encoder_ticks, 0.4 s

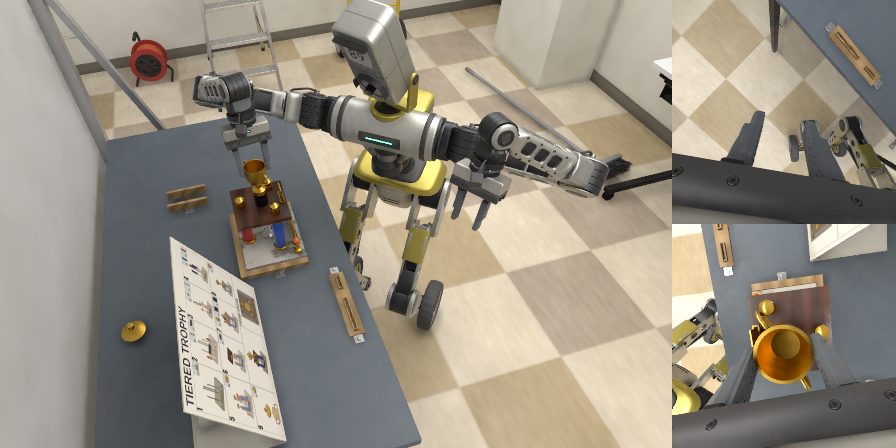R joints 120 69 -79 119 -62 102 11, 339 -249 274, 18 19 -96, 72 -70 0, 57. L joints 120 73 -73 120 -67 109 37, 333 288 293, 28 -9 -95, -29 -96 0, 42. Torso joints 274. Base. Camera 1137 366 1106, -61 -30 -73, -41 91 -4
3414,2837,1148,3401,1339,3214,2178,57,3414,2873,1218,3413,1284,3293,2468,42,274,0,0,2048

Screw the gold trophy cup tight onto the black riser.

3412,2834,1148,3400,1338,3214,2179,47,3414,2874,1218,3413,1284,3293,2468,42,274,0,0,2048
